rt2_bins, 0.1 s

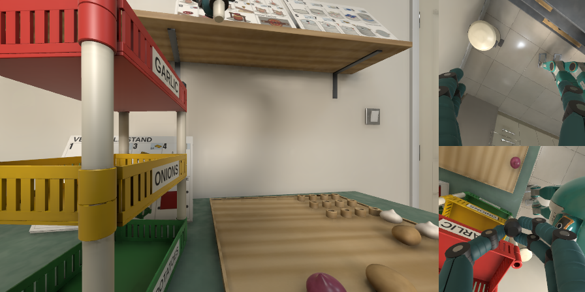R 347 -169 1274, -6 0 -100, -99 12 6, 11, tips 0 -16 144, 12 16 146, -12 9 145. L 234 522 1116, 0 0 -100, 0 -100 0, 126, tips 0 75 145, 12 -74 147, -12 -74 147. Base. Head -36 0. Camera 180 -53 1089, 81 -59 0, -59 -81 0

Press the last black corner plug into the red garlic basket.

0 129 149 128 127 126 119 255 128 128 128 128 128 128 128 128 128 128 128 128 128 128 128 0 128 128 128 128 128 128 128 128 128 128 128 128 128 128
